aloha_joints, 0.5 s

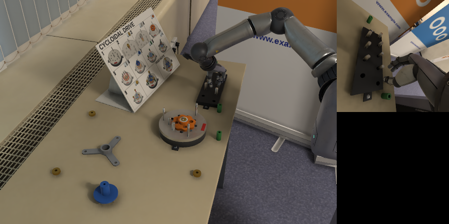R joints 123 39 34 82 106 97 -25, 480 -326 88, 0 0 -100, -64 -77 -1, 23, tips 12 22 105, 20 57 106, 6 57 106, -8 34 55. Torso joints 755. Base. Camera 306 917 903, 22 -76 -61, -96 -28 0
[2.149, 0.684, 0.589, 1.440, 1.858, 1.687, -0.435, 0.28, 0.012, 0.022, 0.105, 0.020, 0.057, 0.106, 0.006, 0.057, 0.106, -0.008, 0.034, 0.055, 0.755, 0.000, 0.000, 0.000]

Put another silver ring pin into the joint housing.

[2.078, 0.730, 0.549, 1.421, 1.809, 1.601, -0.444, 0.28, 0.012, 0.021, 0.105, 0.020, 0.057, 0.106, 0.006, 0.057, 0.105, -0.008, 0.034, 0.055, 0.755, 0.000, 0.000, 0.000]
